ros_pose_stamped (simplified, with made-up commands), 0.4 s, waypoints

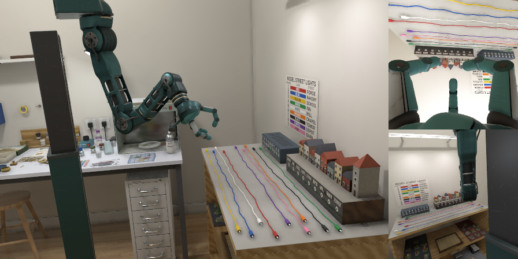R 417 -284 274, 66 -12 -74, 52 79 33, 47, tips 0 -38 145, 25 14 137, -24 14 137. Base. Camera -38 -1362 572, 33 91 -24, 93 -35 -7
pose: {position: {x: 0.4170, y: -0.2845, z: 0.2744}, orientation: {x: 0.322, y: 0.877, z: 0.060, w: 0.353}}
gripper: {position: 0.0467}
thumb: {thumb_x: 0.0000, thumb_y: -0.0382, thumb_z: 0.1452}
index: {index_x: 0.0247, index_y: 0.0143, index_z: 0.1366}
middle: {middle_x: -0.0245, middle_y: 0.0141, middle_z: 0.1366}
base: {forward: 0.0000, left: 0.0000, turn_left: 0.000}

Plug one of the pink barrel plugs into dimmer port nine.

pose: {position: {x: 0.4169, y: -0.2839, z: 0.2745}, orientation: {x: 0.317, y: 0.878, z: 0.062, w: 0.353}}
gripper: {position: 0.0229}
thumb: {thumb_x: 0.0000, thumb_y: -0.0252, thumb_z: 0.1362}
index: {index_x: 0.0146, index_y: 0.0082, index_z: 0.1366}
middle: {middle_x: -0.0144, middle_y: 0.0081, middle_z: 0.1367}
